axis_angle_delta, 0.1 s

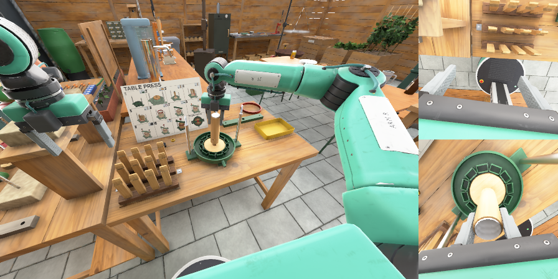R 624 -165 188, 0 0 -100, -41 -91 0, 41. L 448 225 298, 0 0 -100, 0 -100 0, 110. Base. Camera 136 -19 540, 72 -18 -67, -23 -97 0

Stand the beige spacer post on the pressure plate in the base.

right position: 0.0 0.0 -1.1; gripper: 3.1
left position: 0.0 0.0 0.0; rotation: 0.41 -0.91 -0.01 0.1
